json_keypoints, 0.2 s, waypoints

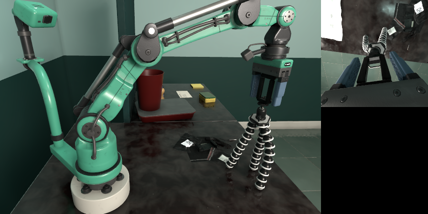R 317 -263 253, 1 -2 -100, 44 90 -1, 56. Camera -205 -377 416, 69 61 -39, 66 -75 2
{"arm": {"points": [315.1, -260.7, 372.9, 299.6, -297.1, 253.4, 333.5, -228.8, 252.5]}}

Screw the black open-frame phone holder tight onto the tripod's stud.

{"arm": {"points": [315.1, -260.7, 371.9, 308.5, -279.2, 252.1, 324.6, -246.7, 251.7]}}
